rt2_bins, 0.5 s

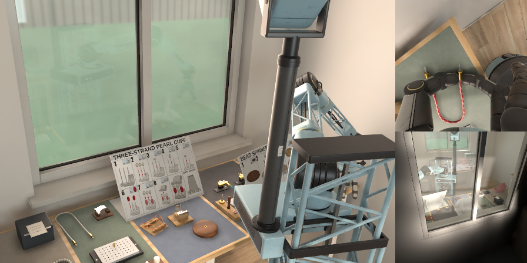R 581 -516 2, 0 1 -100, -98 21 1, 4, tips 0 -16 157, 30 113 166, 0 11 159, -30 114 165. Camera -957 645 1054, 89 -21 -40, -21 -98 4

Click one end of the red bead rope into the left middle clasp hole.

0 128 128 139 128 128 128 255 128 128 128 128 129 127 128 128 128 128 129 127
